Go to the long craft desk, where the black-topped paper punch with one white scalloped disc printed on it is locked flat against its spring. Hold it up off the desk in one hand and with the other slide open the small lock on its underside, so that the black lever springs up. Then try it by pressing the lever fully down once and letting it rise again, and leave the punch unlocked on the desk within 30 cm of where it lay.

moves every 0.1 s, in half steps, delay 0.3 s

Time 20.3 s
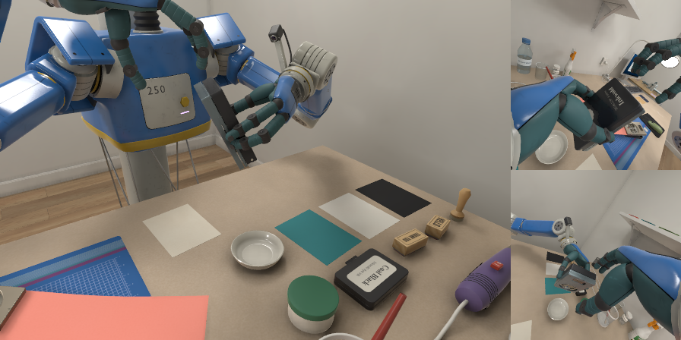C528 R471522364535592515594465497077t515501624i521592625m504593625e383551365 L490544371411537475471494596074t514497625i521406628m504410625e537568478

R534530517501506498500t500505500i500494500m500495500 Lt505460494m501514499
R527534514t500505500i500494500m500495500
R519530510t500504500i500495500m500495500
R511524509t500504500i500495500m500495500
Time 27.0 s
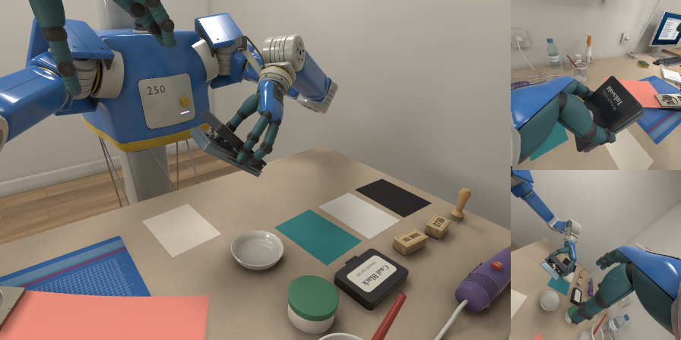C528 R459517347538591515579460546096t516488623i521606624m504606625e388544363 L491562388439575476454491589075t515498624i520405627m503410626e546560489

L499558549517490466500
L497562549517490466500e501486494
L496568546516490468500e498492490
L497570542514492471500
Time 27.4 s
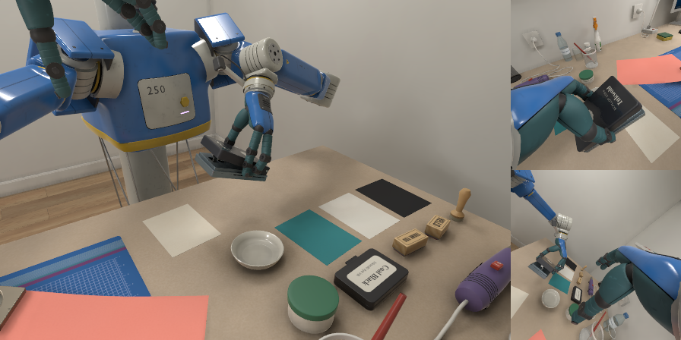C528 R458517346538592514580460546096t516488623i521606624m504606625e387543363 L491575398460590483446492584075t515498624i520405627m504410626e547557490

R500498504 L498568536513492475500
L500560526510494482500
L499548517507496490500
L500532511
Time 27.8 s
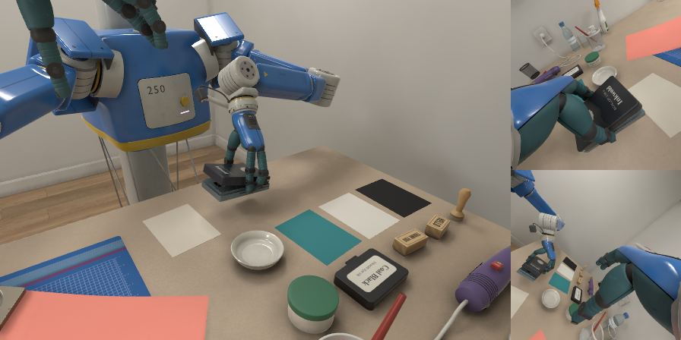C528 R458517346537592514580460546096t516488623i521606624m504606625e387543364 L492590407481598490440496580075t516498624i520405627m504410626e546557488

L499518506501500498500t502459494i500514502
L500506504
hold
hold
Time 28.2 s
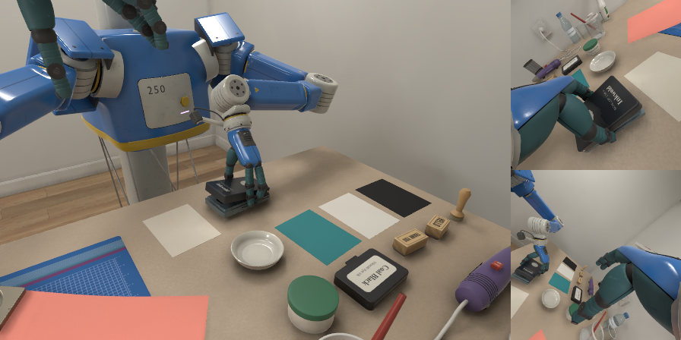C528 R458517346537592514580460546096t516488623i521606624m504606625e387544364 L492598409486599493438497578075t516498624i520405627m504410626e545560488

hold
hold
hold
L502496501
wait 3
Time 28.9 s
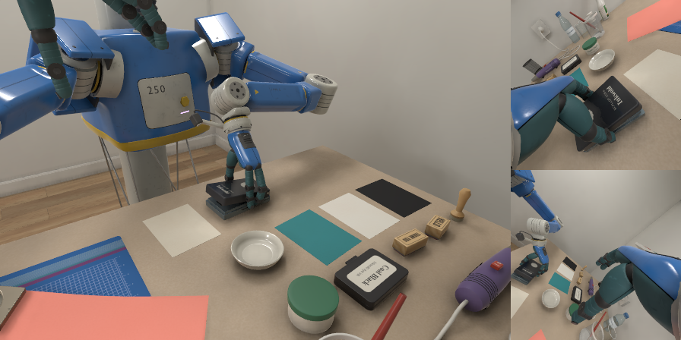C528 R458517346537592514580460546096t516488623i521606624m504606625e387544364 L492599409486599493438497578075t515498624i520406627m504410626e545561488

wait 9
Lt501459494i500513502
hold
hold
hold
hold
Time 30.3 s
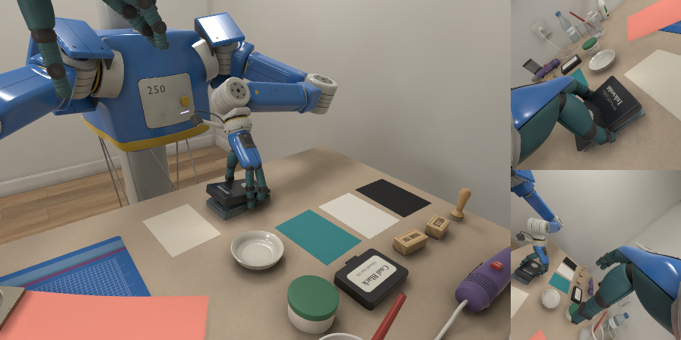C528 R458517346537592514580460546096t516488623i521606624m504606625e387544364 L492599409486599493438497578074t514497624i520406627m504410626e545561488

hold
hold
Lt504459494m501514499
hold
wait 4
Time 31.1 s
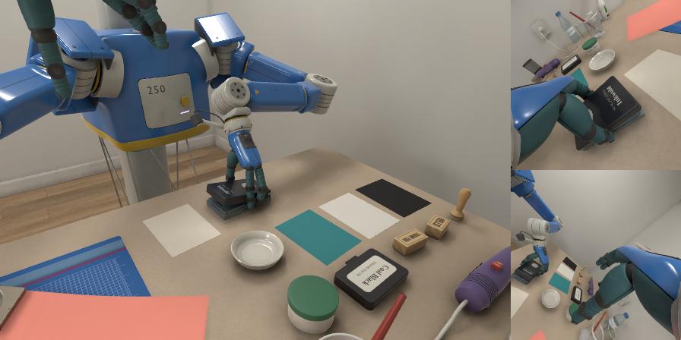C528 R458517346537592514580460546096t516488623i521606624m504606625e387544364 L492599409486599493438497578075t514496625i521405627m504409626e545561488

hold
hold
hold
Lt505460494m500515498
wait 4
Lt501479499i500507501m500507499
Lt499500500i501500500m500500501
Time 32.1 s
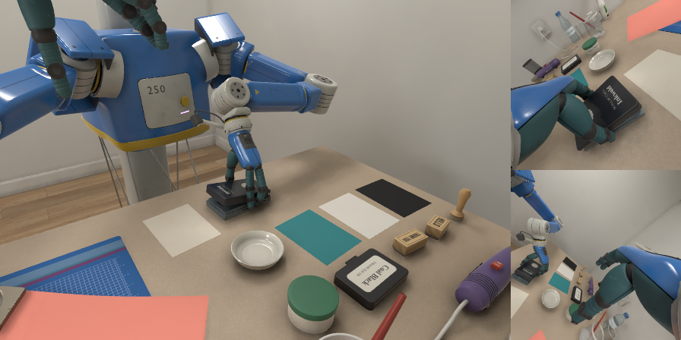C528 R458517346537592514580460546096t516488623i521606624m504606625e387544364 L492599409486599493438497578075t515497625i521405627m504409626e545561488

Lt500502500i500499500m500498500
L499496502t500503500m500495500
Lt501511499i500496499m500487499
Lt501515497i500493498m500486499
Lt500510498i500493498
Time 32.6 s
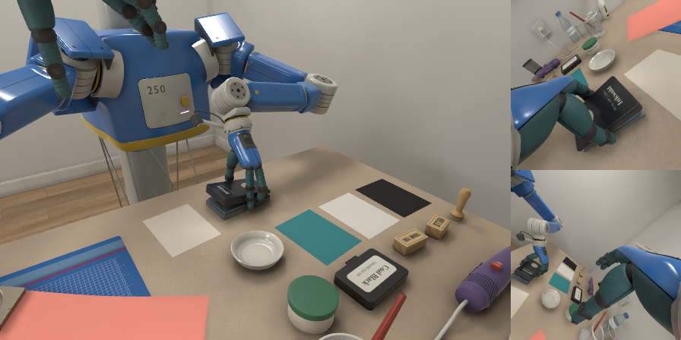C528 R458517346537592514580460546096t516488623i521606624m504606625e387544364 L492599409486599493438497578079t515500624i521404627m504409626e545561488

Lt500503499i500495498
Li500497499
hold
hold
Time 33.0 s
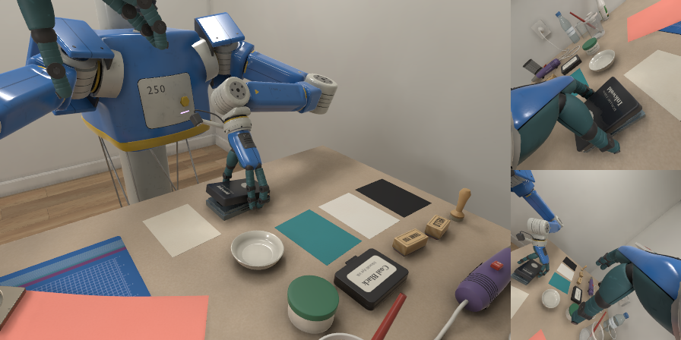C528 R458517346537592514580460546096t516488623i521606624m504606625e387544364 L492599409486599493438497578096t516513622i521398625m504394625e545561488

hold
hold
hold
L501490503i500499500
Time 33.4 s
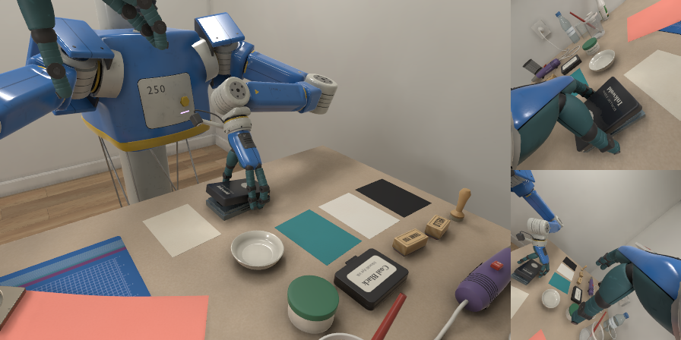C528 R458517346537592514580460546096t516488623i521606624m504606625e387544364 L492599409486599493438497578096t515512622i521395624m504393625e545561488

L501478503
L499458502
L498440504
L498430499501500498500e505458483
L498430495e499454476
L493444480501500494500
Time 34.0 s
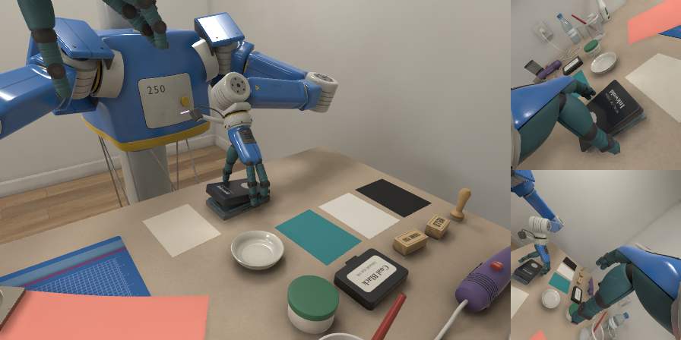C528 R458517346537592514580460546096t516488623i521606624m504606625e387544364 L492595409486599493438497578096t515512622i521394624m504393625e546559487

L485460459502502486500
L481484442504504480500
L479504437502504479500
L482524451501502483500
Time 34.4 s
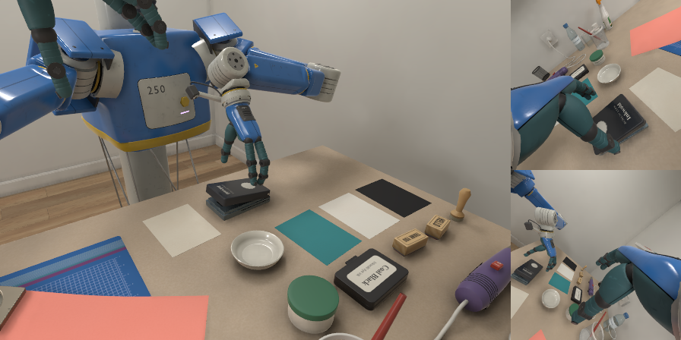C528 R458517346537592514580460546096t516488623i521606624m504606625e387544363 L491581406489599494438499579096t515512622i521394624m504393625e544549479

L489538474
L498544490500500496500
L500542500
L501534503
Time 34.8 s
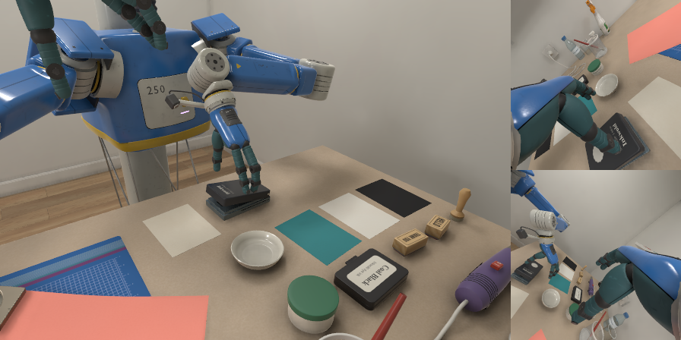C528 R458517346537592514580460546096t516488623i521606624m504606625e387544363 L487583394502600496440505580096t515512622i521394624m504393625e537548468

L501530503
L500532504t499499501e502512505
L500532504
L500528504
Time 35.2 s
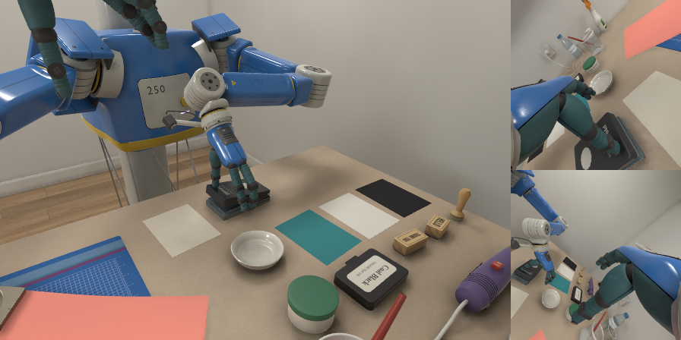C528 R458517346537592514580460546096t516488623i521606624m504606625e387543363 L488591393503600496440505580096t516513622i521394624m504393625e536552468

L500524504t497498500
L500520504
hold
hold
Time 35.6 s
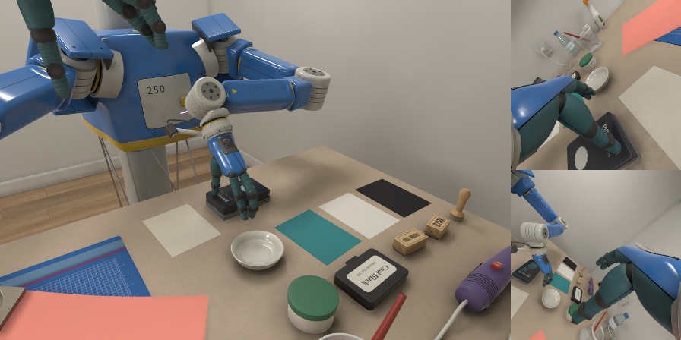C528 R458517346538592514580460546096t516488623i521606624m504606625e387544363 L487595393502600496440504580096t517514623i521394624m504393625e536553469

Lt497496501
hold
hold
Lt497495501
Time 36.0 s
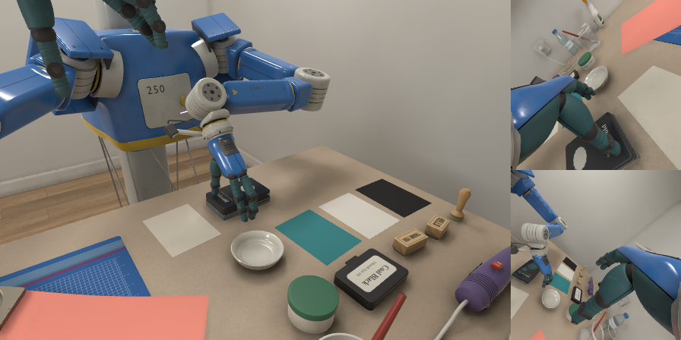C528 R458517347538592514580460546096t516488623i521606624m504606625e387544363 L487595393501600498440503580096t516514622i521394624m504393625e536553469

Lt497494501
Lt497493501
hold
hold
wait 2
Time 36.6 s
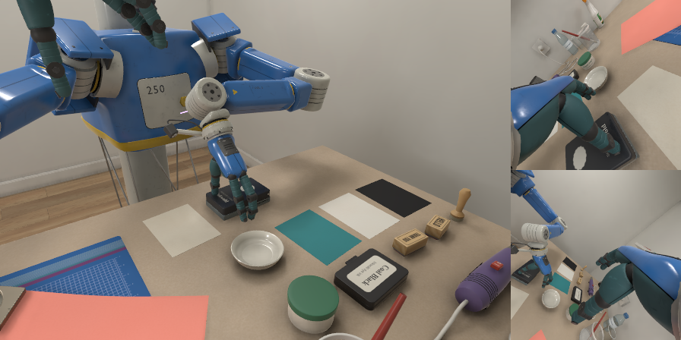C528 R458517347538592514580460546096t516488623i521606624m504606625e387544364 L487595393501600498440502580096t516513622i521394624m504393625e536553468

hold
hold
hold
hold
Lt497494501
hold
hold
hold
hold
hold
hold
hold
hold
hold
Lt496494501
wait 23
Lt496493501
hold
hold
hold
hold
hold
hold
hold
hold
hold
hold
hold
hold
hold
hold
hold
hold
L505520504
L505522504
L505524504
L505526504
hold
hold
hold
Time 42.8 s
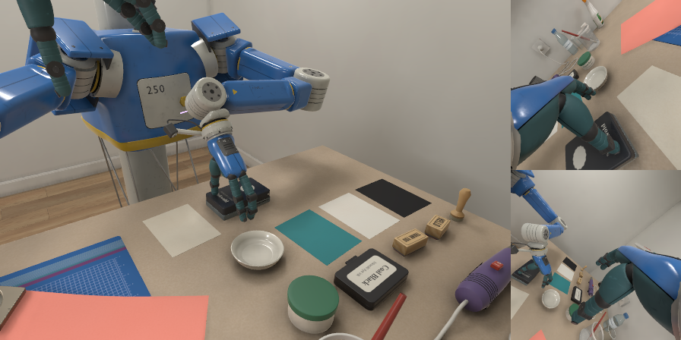C528 R458516347538592514580460546096t516488623i521606624m504606625e387544363 L487595393500600498440502580096t515513622i521394624m504393625e536554468

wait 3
L504512506
L506498507
L506476507
L508456508
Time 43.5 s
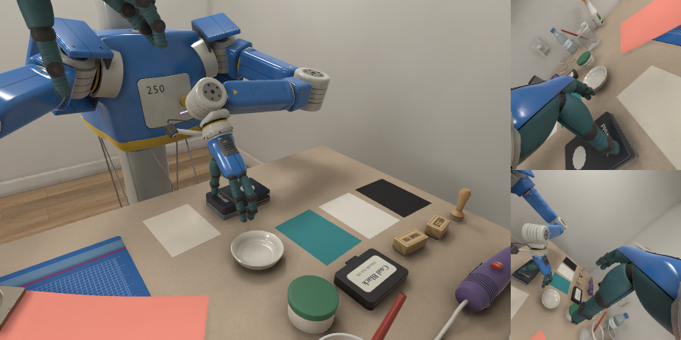C528 R458517347538592514580460546096t516488623i521606624m504606625e387544363 L487596393500600498440501580096t515513622i521394624m504393625e536554468

L511440511
L514430517498500499500t499496501e512460507
L518420525t502502501e516456513
L523418534502500501500t503504500e521454522
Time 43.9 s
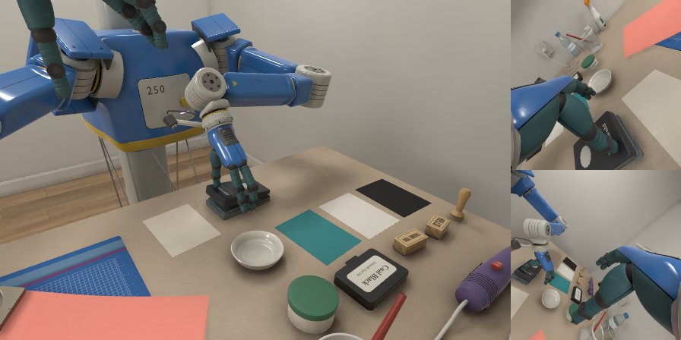C528 R458517346538592514580460546096t516488623i521606624m504606625e387544363 L488588394502600497440504580096t512507623i521394624m504393625e537550469

L527426540t503505500e526438531
L528440542504500502500e526442537
L528456540e523462538
L524468534503500503500
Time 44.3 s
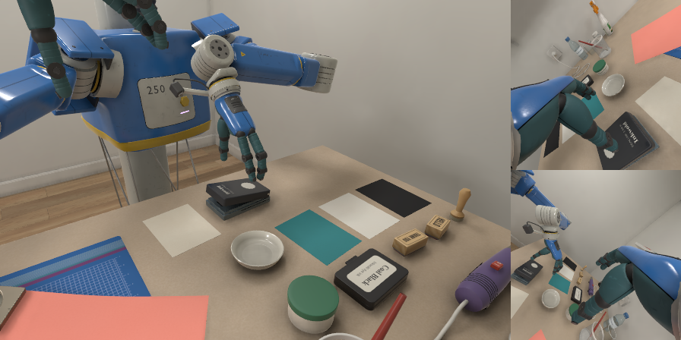C528 R458517346537592514580460546096t516488623i521606624m504606625e387543363 L492574399502600498440503580096t514510623i521394624m504393625e540543471

L517482522
L504494510502500501500
L499498502
hold
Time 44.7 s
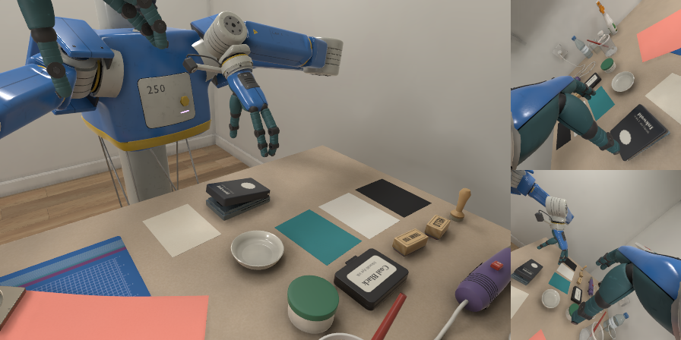C528 R458517346537592514580460546096t516488623i521606624m504606625e387543364 L497565407500600499440500580096t515512623i521394624m504393625e546534480

hold
hold
hold
hold
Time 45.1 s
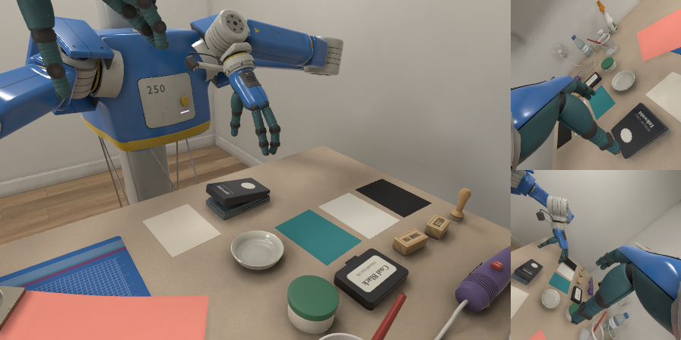C528 R458517346538592514580460546096t516488623i521606624m504606625e387543364 L497565407500600500440500580096t515512623i521394624m504393625e545534480

hold
hold
hold
hold
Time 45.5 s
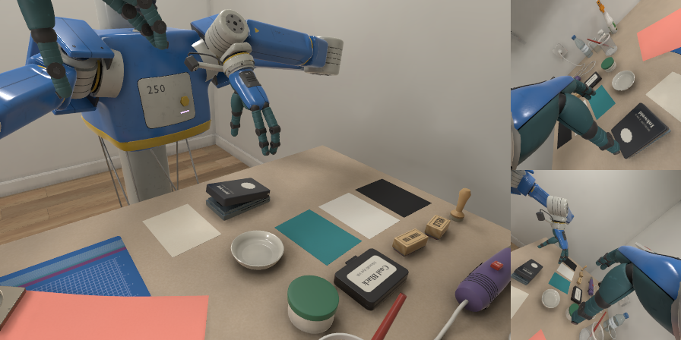C528 R458517346537592514580460546096t516488623i521606624m504606625e387543364 L497565407500600500440500580096t515512623i521394624m504393625e545534480

hold
hold
hold
hold
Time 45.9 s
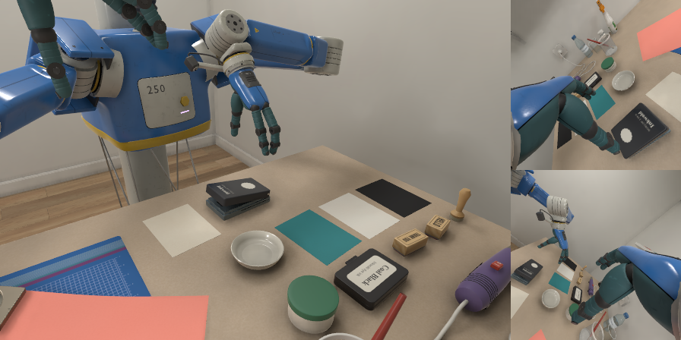C528 R458517346537592514580460546096t516488623i521606624m504606625e387543364 L497565407500600500440500580096t515512623i521394624m504393625e545534480

done
